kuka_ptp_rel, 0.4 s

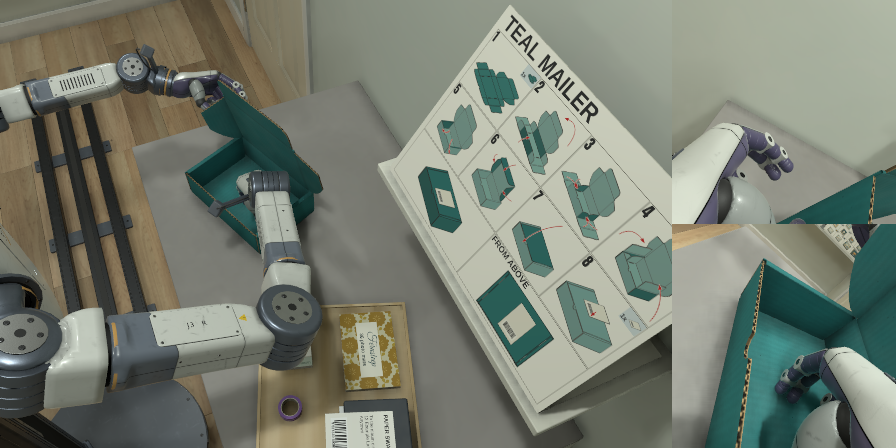R joints 64 24 -89 81 78 -42 -18, 545 21 17, 1 0 -100, 30 95 0, 53, tips 15 12 125, 24 80 125, 6 79 125, -10 40 66, -21 39 59. L joints 30 45 -36 82 116 -32 8, 630 191 142, 6 -94 -34, -100 -6 -1, 44, tips 13 -19 123, 23 -78 125, 6 -79 125, -10 -41 66, -21 -39 60. Torso joints 747. Base. Camera 170 -659 1096, 37 41 -83, 74 -67 0

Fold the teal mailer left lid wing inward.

R: PTP_REL {A1 -0.01, A2 -0.17, A3 -0.03, A4 -0.21, A5 0.01, A6 -0.02, A7 -0.03}
R: GRIP(37.5)
R: SET_thumb({thumb_x 0.5, thumb_y 1.3, thumb_z -0.7})
R: SET_middle({middle_x -0.8, middle_y 1.0, middle_z 0.2})
L: PTP_REL {A1 1.38, A2 -0.39, A3 -2.97, A4 1.03, A5 -1.14, A6 2.63, A7 2.08}
L: GRIP(16.8)
L: SET_thumb({thumb_x 1.6, thumb_y -26.5, thumb_z -5.2})
L: SET_index({index_x -1.0, index_y 10.8, index_z -2.0})
L: SET_middle({middle_x 0.0, middle_y 9.8, middle_z -2.0})
L: SET_ring({ring_x 0.0, ring_y 0.0, ring_z -3.1})
L: SET_little({little_x 0.6, little_y 0.5, little_z -2.5})
